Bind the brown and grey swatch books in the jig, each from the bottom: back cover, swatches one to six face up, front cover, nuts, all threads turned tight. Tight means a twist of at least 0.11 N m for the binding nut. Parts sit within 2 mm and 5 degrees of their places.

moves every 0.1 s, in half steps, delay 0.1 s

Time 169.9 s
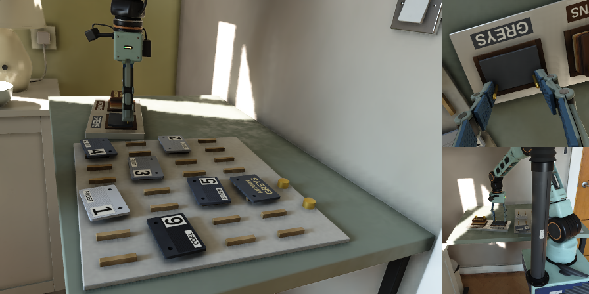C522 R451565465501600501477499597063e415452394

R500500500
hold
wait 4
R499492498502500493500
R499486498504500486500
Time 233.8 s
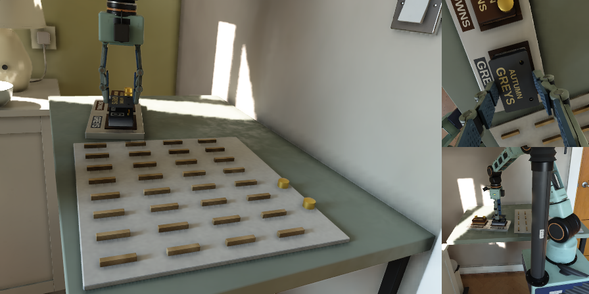C522 R447556464500600501597500524055e408449393

R500502500
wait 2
R500502500
R500506500500500503500
R500508500
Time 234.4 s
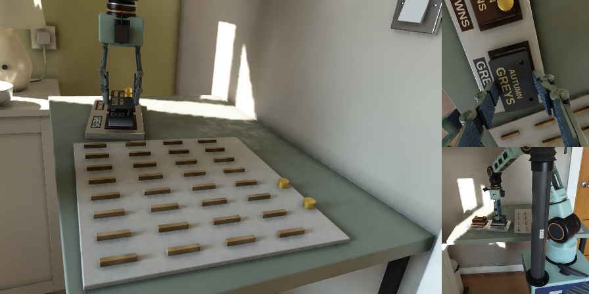C522 R447557464500600500597500524055e408449393

R500510500
R500510500
R500512500
R500510500
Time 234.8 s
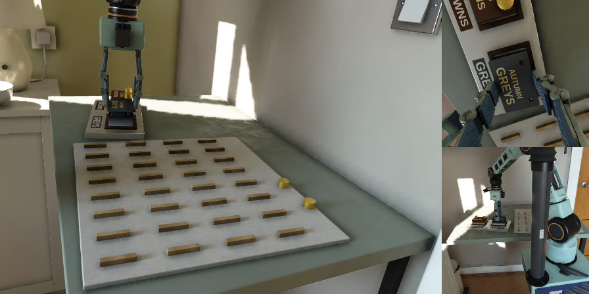C522 R447559464499600500597501524055e409450394

R500510500
R500508500499500498500
R500508500
R500504500499500498500
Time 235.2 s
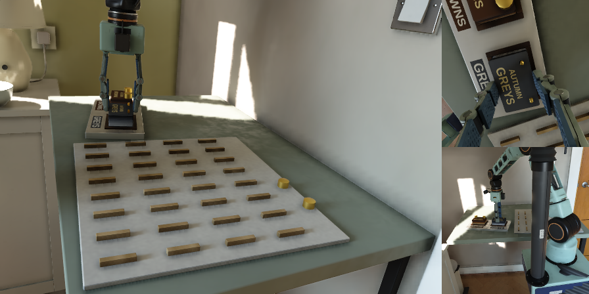C522 R447561464499600500597501524055e409450395

R500502500
hold
hold
R500502500500500500510
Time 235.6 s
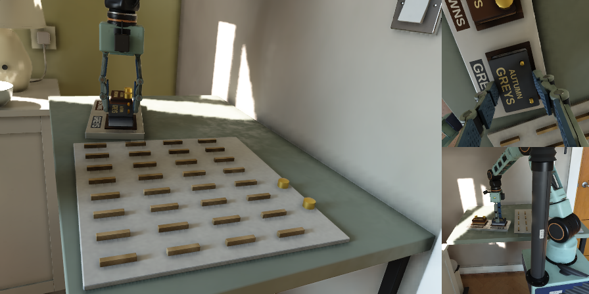C522 R447561464500600499597500524055e409451395

R500502500500500500509
hold
hold
R502492499
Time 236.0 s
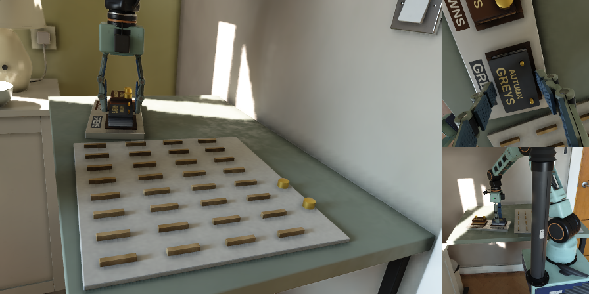C522 R447562464500600499597500524064e409451395

R505474496
R520462486502500499467
R552470466502498499500
R579484448500494500500
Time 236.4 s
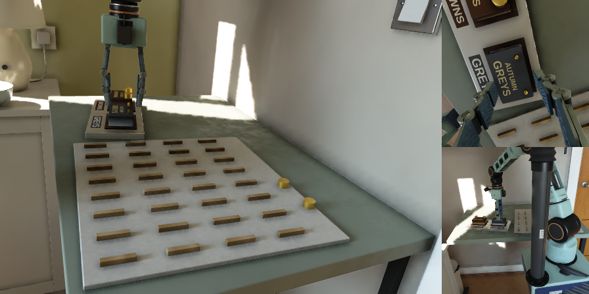C522 R450556462501600500597499524053e409449393

R591492441498492501500
R591496441500488500500
R591500441500486500500
R593502440500484500500
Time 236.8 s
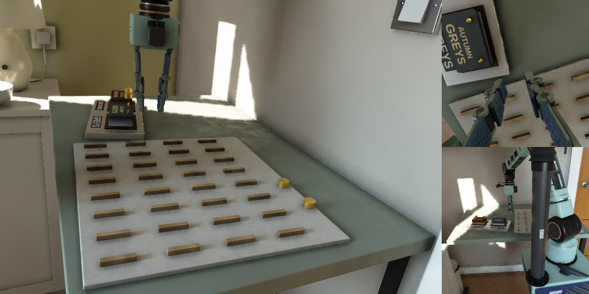C522 R470555449500600500595500531031e414449388

R589502441500484500500
R590500439499486498500
R593498440499486498500
R590500442500484500500
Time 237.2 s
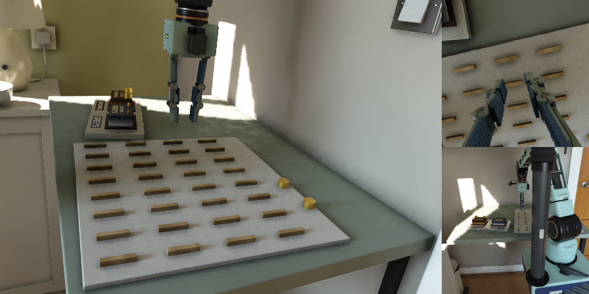C522 R490555435500600500591500542031e423451386

R591500441502484499500
R590500439500486497500e545522494
R591500441499486498500e549528495
R593502442500486500500e553532492
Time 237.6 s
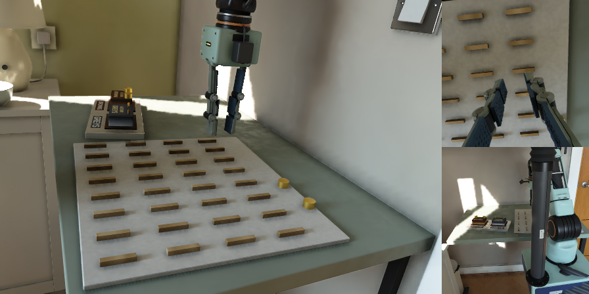C522 R510554421500600500585500552031e433455384

R591506441502484499500
R590512439500486497500
R586522443499490498500
R576532451499492498500
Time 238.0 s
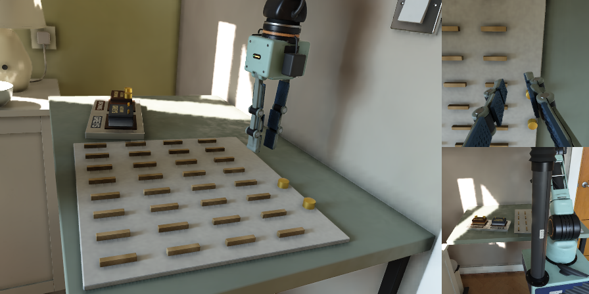C522 R532557406499600500579501562031e450467380

R549538469
R524532485500498497500
R507518496
hold
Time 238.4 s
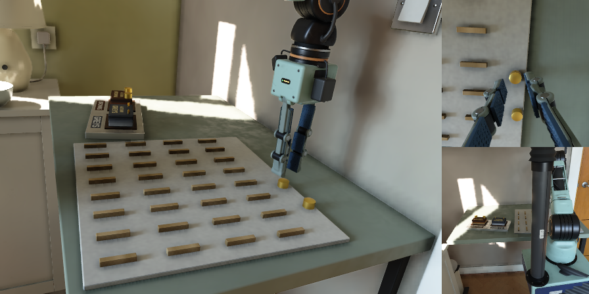C522 R539564402500600500577500564031e456472379

hold
R500500500500500500500
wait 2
R500510503
R498522504500498500500
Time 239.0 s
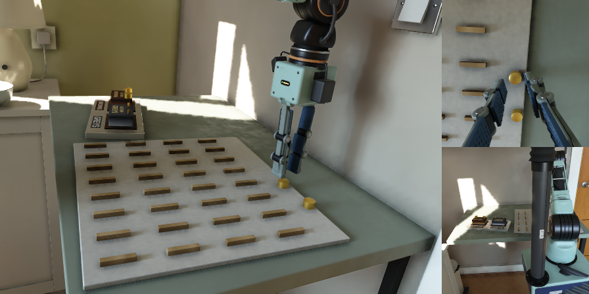C522 R539564402500600500577500564031e456472379

R498530501
R499528498500500500484
R500518500
hold
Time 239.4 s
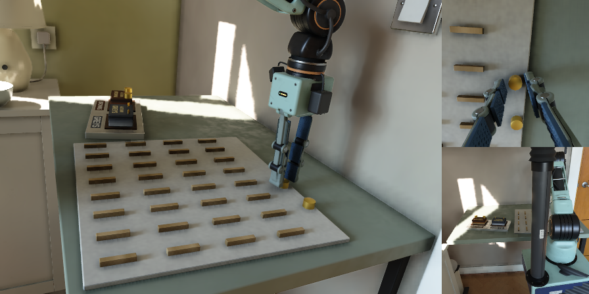C522 R538570402500600500577500564026e457473379

hold
hold
R500500500500500500494
R500496500
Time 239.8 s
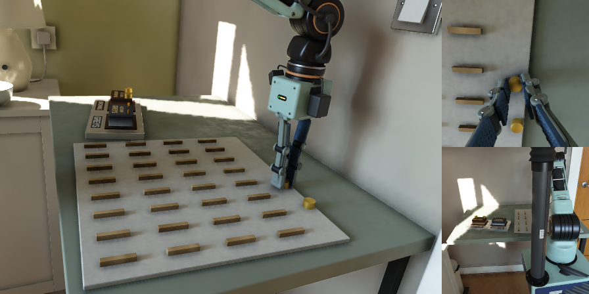C522 R538570402500600500577500564020e457473379

R500480500
R495460504500498500500
R480438514500490500500
R461428528500482500500
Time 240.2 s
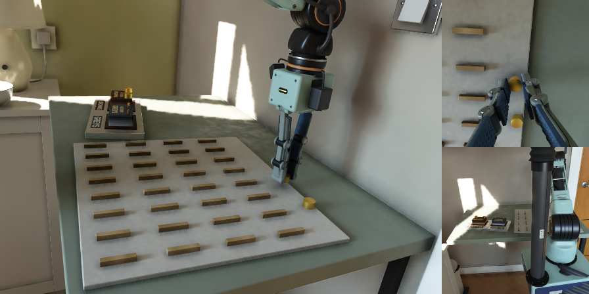C522 R538564403500600500576500565020e454470379

R441444545500470500500
R426468558498458501500
R418488561498452501500
R418496561500448500500
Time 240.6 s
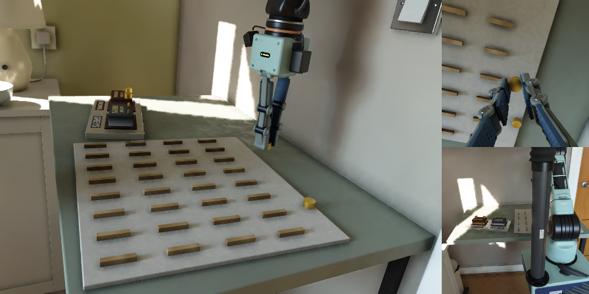C522 R526554412500600500560500580020e446463380

R418500561501446502500
R418500561500448503500e459478511
R417500563501448502500
R417500563500446500500
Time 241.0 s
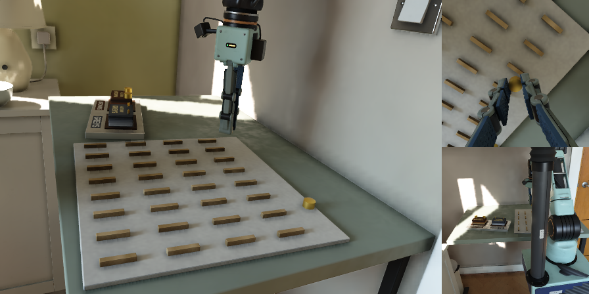C522 R506554427500600500519500598020e434455382

R418500561500446500500
R420500563500448500500
R417500563500448503500
R418500561500446503500
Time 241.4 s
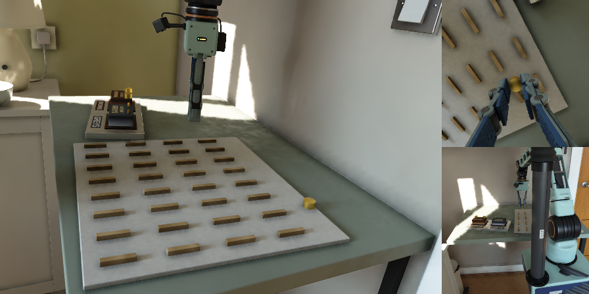C522 R490554440501600500483500599020e429453383

R420500563501446502500
R420500563500448500500
R417500563500448500500
R417502563501450502500
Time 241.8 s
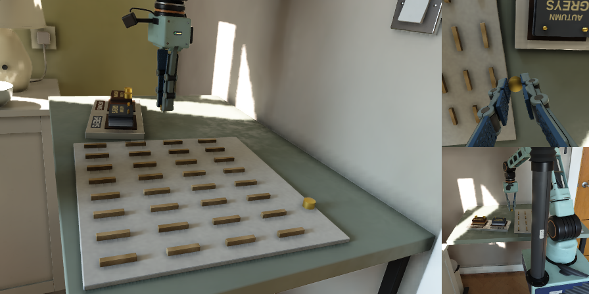C522 R472553454500600500446500584020e425452386

R418500561501460502500
R423500560501470502500
R441502548500482500500
R458504533500492500500
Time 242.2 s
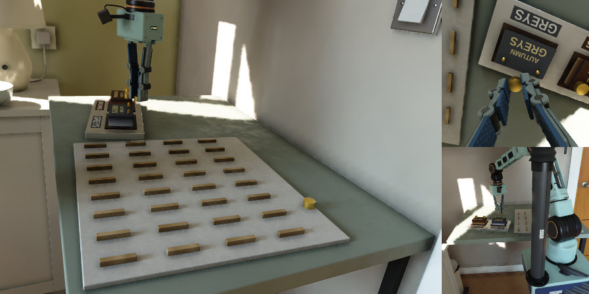C522 R455554468500600500422500563020e422453391

R477506517
R494506505
R502506499501500502500
R502504499
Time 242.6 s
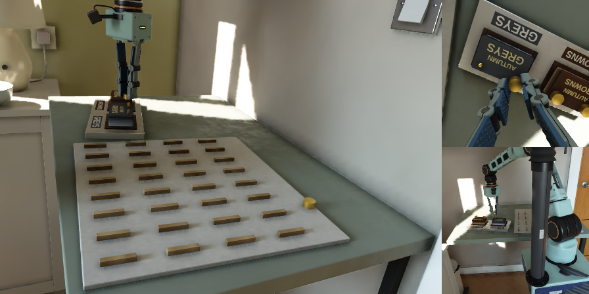C522 R449555472500600500420500560020e422454394

R502502499
R500502500
hold
hold
